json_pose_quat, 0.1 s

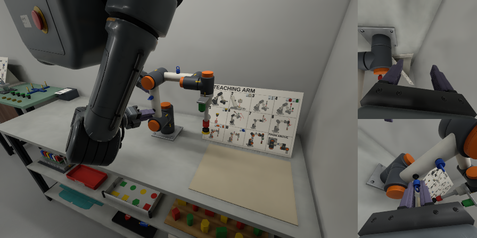R 238 46 195, 97 -14 -22, 12 -48 87, 17. L 461 248 211, 44 -61 -66, 90 30 32, 72. Base. Camera -239 -515 585, 67 55 -51, 61 -79 -5
{"right": {"position": [0.238, 0.046, 0.195], "rotation": [0.366, 0.693, 0.358, 0.507], "gripper": 0.017}, "left": {"position": [0.461, 0.248, 0.211], "rotation": [0.398, 0.584, 0.700, -0.104], "gripper": 0.072}, "base": [0.000, 0.000, 0.000]}

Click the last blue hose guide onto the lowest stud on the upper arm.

{"right": {"position": [0.238, 0.047, 0.195], "gripper": 0.000}}
